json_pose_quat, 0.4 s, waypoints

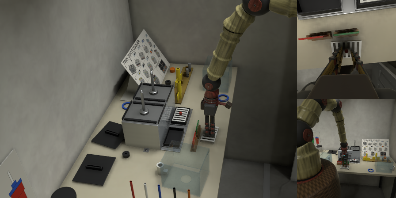R 520 259 38, 0 0 -100, 57 -82 0, 30. Base. Camera -421 1152 1164, 70 -42 -58, -57 -82 -10
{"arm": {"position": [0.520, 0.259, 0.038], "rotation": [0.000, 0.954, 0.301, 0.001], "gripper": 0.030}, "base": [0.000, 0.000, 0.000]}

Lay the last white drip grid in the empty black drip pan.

{"arm": {"rotation": [0.001, 0.955, 0.297, 0.000], "gripper": 0.007}, "base": [-0.001, -0.001, 0.001]}
